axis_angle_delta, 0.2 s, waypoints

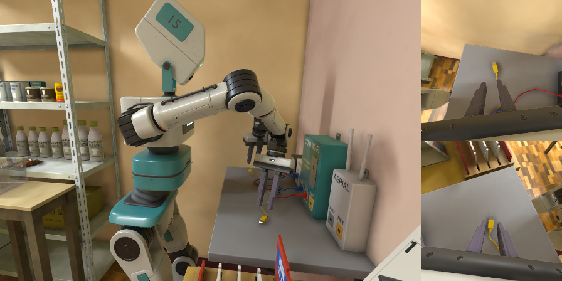R 438 -132 60, -19 -32 -93, -86 51 0, 28. L 422 282 86, -11 36 -93, 95 30 0, 28. Base. Camera 332 -804 416, -12 97 -20, 99 12 1

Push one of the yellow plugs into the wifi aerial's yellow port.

right position: 0.0 -0.1 -0.4; rotation: 0.42 -0.22 0.88 0.5
left position: 0.1 -0.1 0.0; rotation: 0.19 0.25 -0.95 0.8
base: 0.0 0.0 0.0
